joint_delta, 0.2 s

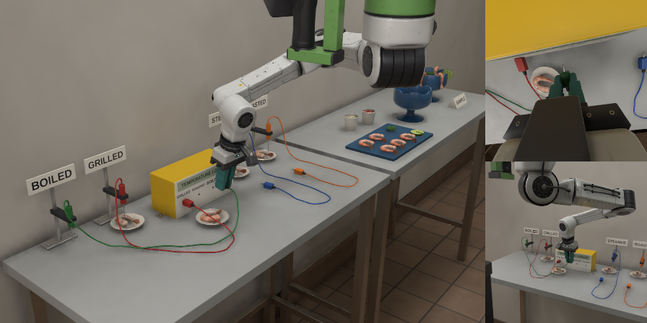R joints 49 85 -112 108 -118 66 -106, 774 15 85, 26 -3 -97, -11 -99 0, 17. Torso joints 542. Base. Camera -81 1162 759, 52 -76 -39, -83 -56 -1

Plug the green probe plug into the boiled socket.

R514490481466497470464483 B500500500
